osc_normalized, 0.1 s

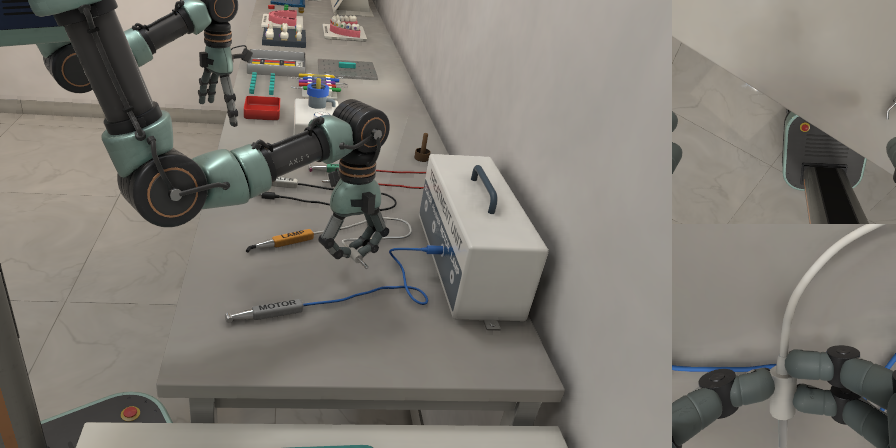R 456 -323 63, 0 -8 -100, 100 -5 0, 7, tips 0 -14 129, 12 9 130, -12 12 131. L 462 233 129, 0 0 -100, 0 -100 0, 126, tips 0 75 145, 12 -74 147, -12 -74 147. Base. Camera -82 -992 655, 51 68 -53, 83 -55 8

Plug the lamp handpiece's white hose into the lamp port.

[0.016, -0.046, 0.005, 0.001, 0.001, 0.189, 1.00, 0.000, 0.000, 0.000, 0.000, 0.000, 0.000, 0.000, 0.000, 0.000, 0.000, 0.000, 0.000, 0.000, 0.000, 0.000, -1.00, 0.000, 0.000, 0.000, 0.000, 0.000, 0.000, 0.000, 0.000, 0.000, 0.000, 0.000, 0.000]
